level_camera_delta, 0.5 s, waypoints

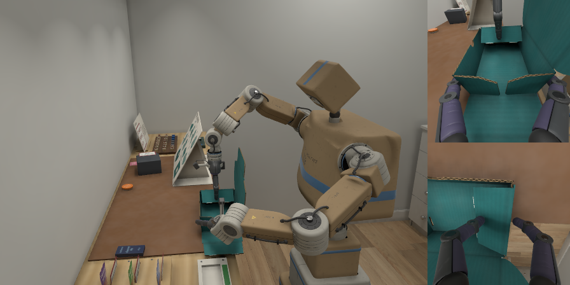R -9 626 1284, 1 100 -4, -5 4 100, 51, tips 0 -34 146, 0 34 147. L 1 645 1097, -8 41 91, 100 1 8, 126, tips 0 89 137, 0 -77 146. Base. Camera 693, -1 30 95, 100 3 0

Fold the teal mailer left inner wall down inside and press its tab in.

R500514502500500500487t500506500i500493500 L501501502500501500500t500499501i500507503 B499500500
